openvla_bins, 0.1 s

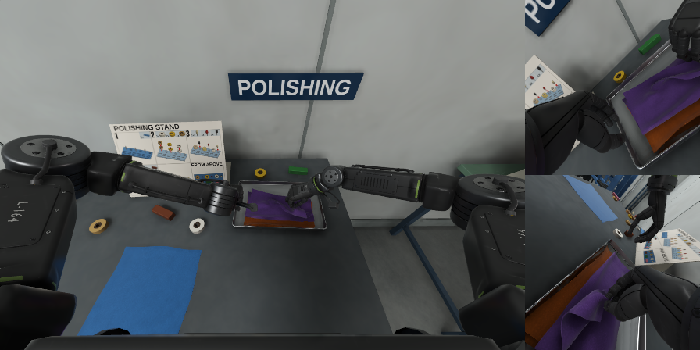R 124 116 667, -1 60 80, -100 -4 1, 0, tips 13 36 102, 17 48 105, 4 47 104, -11 43 102, -23 45 92. L -83 103 614, 1 67 74, -4 74 -67, 20, tips 13 -23 104, 18 -56 105, 4 -56 105, -11 -56 102, -23 -58 92. Base. Head 0 48. Camera 629, 0 -67 -74

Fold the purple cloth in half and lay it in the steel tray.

129 127 129 128 128 128 1 128 128 128 128 128 128 128 128 128 128 128 128 128 128 128 128 128 128 128 128 128 64 128 128 128 128 128 128 128 128 128 128 128 128 128 128 128 128 128 128 128 128
